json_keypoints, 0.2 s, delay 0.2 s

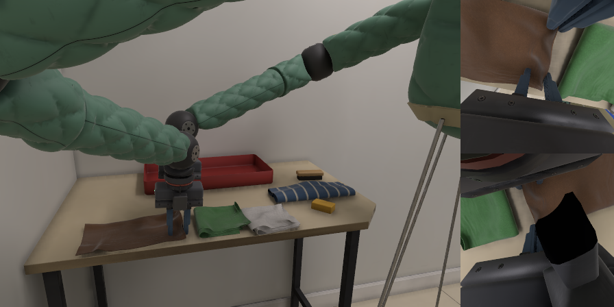R 651 285 43, -6 15 -99, 47 88 10, 2. L 577 332 14, 9 2 -100, -47 -88 -6, 27. Base. Camera -55 697 417, 73 -62 -28, -65 -76 0
{"right": {"points": [658.9, 267.1, 161.0, 646.2, 275.0, 41.4, 656.6, 294.5, 43.7]}, "left": {"points": [565.8, 329.0, 133.5, 565.7, 310.9, 12.6, 587.8, 352.4, 15.6]}, "base": [0.0, 0.0, 0.000]}

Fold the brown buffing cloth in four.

{"right": {"points": [658.9, 267.1, 161.0, 646.7, 276.0, 41.5, 656.1, 293.6, 43.6]}, "left": {"points": [562.8, 324.1, 132.7, 567.7, 315.2, 12.0, 583.3, 344.5, 15.1]}}
